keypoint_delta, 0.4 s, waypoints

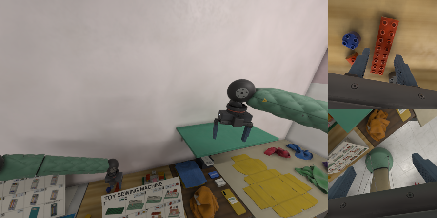R 290 292 411, 0 100 0, 99 0 -17, 110. L -351 825 550, 0 100 0, 100 0 7, 48. Base. Camera 873, 0 36 93, 100 0 0

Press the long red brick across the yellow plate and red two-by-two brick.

R500500500 L500513500
